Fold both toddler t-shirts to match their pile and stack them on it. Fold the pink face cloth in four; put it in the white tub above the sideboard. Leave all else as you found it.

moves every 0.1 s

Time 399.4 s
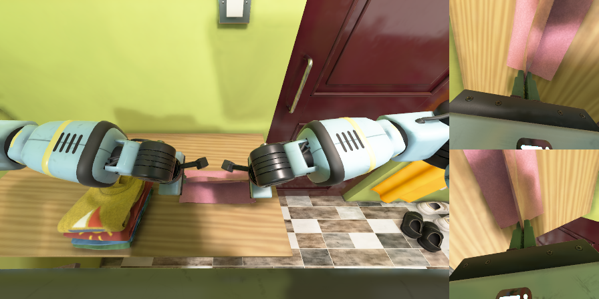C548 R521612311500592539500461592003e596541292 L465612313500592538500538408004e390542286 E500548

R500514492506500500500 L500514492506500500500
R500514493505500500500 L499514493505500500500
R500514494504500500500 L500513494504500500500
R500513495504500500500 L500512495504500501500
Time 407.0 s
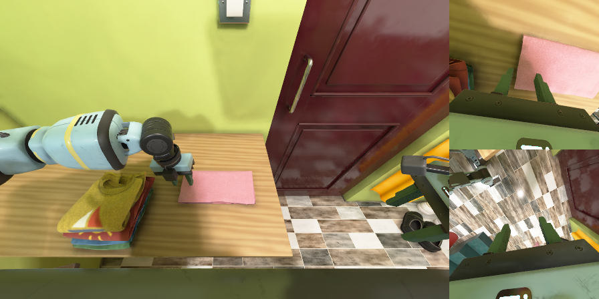C548 R592584273500600502526498597060e646544218 L465617313509600499600491498044e389551285 E500548

R518496491 L500514500500498499500
R516497492499501500500 L500515500
R514497493e499507487 L500515500
R509498496499500500500 L500509500
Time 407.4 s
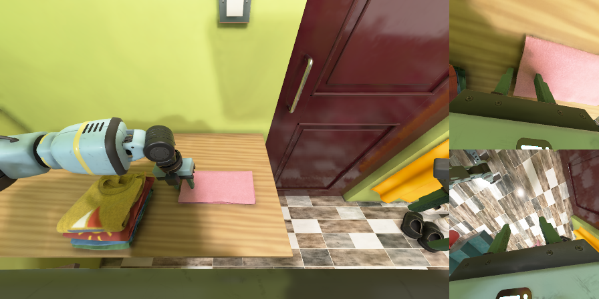C548 R599581270499600501527500596060e645545209 L465622313510599500600490500044e389553285 E500548

L500503500
hold
hold
hold
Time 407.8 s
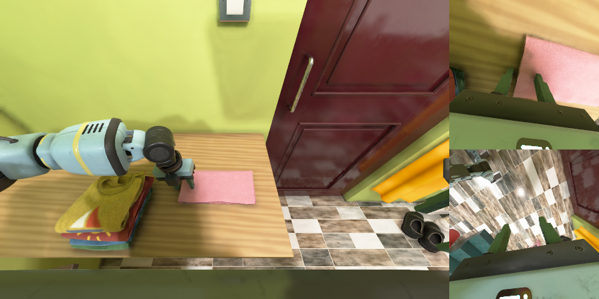C548 R600581269499600500526500596060e645546209 L465622313510599500599490500044e389553285 E500548

hold
L500502500500500499490
L500502500500500498500
L499502500500500497500
L498502500500500497497
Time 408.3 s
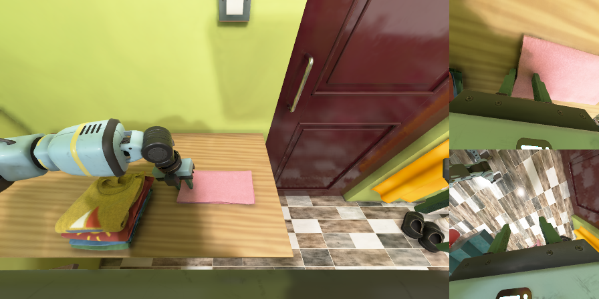C548 R600581269499600500526500596060e645546209 L465622313514599500599486500034e387553284 E500548

L498502500500500499490
hold
L499502500499500500509
hold
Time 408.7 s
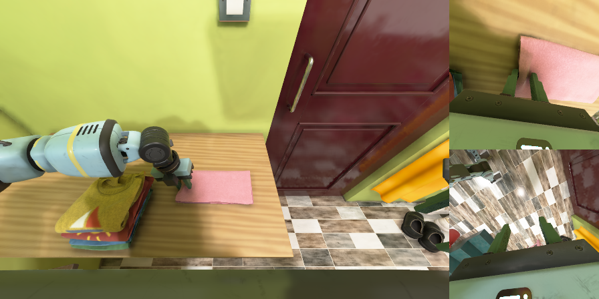C548 R600581269499600500526500596060e645546209 L465622313516599500599484500033e386554283 E500548

L499503500500500501500
hold
hold
L499502500500500499490
